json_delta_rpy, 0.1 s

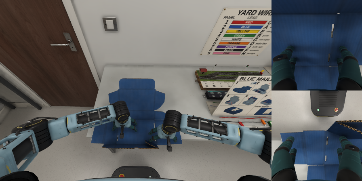R 312 -141 835, 0 0 -100, 0 100 0, 112, tips 19 -66 131, 19 66 131, -19 66 131, -19 -66 131. L 372 70 815, 3 0 -100, 0 100 0, 112, tips 19 66 131, 19 -66 131, -19 -66 131, -19 66 131. Base. Head 1 53. Camera 126 2 1505, 60 1 -80, 2 -100 0

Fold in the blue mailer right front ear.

{"right": {"position": {"x": 9.1, "y": -22.8, "z": -0.8}}, "left": {"position": {"x": -0.1, "y": -0.4, "z": 0.1}, "grip": 0.91}}
